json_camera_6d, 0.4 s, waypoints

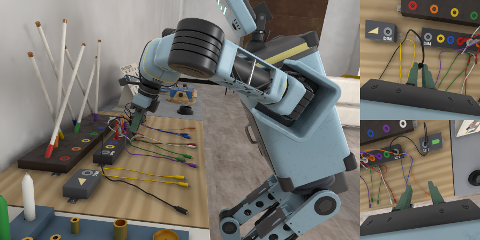R -80 -205 1324, -19 94 27, 6 -26 96, 42. L -149 25 874, -37 88 30, 17 -25 95, 12. Base. Camera 421, 9 -96 -27
{"right": {"position": [-0.080, -0.205, 1.324], "rotation": [-0.981, -0.194, 0.005, 0.057, -0.264, 0.963], "gripper": 0.042}, "left": {"position": [-0.149, 0.025, 0.874], "rotation": [-0.911, -0.408, 0.060, 0.174, -0.249, 0.953], "gripper": 0.012}, "base": [0.000, 0.000, 0.000]}

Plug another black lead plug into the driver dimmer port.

{"right": {"position": [-0.080, -0.205, 1.324], "rotation": [-0.981, -0.194, 0.005, 0.057, -0.263, 0.963], "gripper": 0.042}, "left": {"position": [-0.233, 0.037, 0.909], "rotation": [-0.746, -0.657, -0.112, 0.081, -0.257, 0.963], "gripper": 0.000}, "base": [0.000, 0.000, 0.000]}
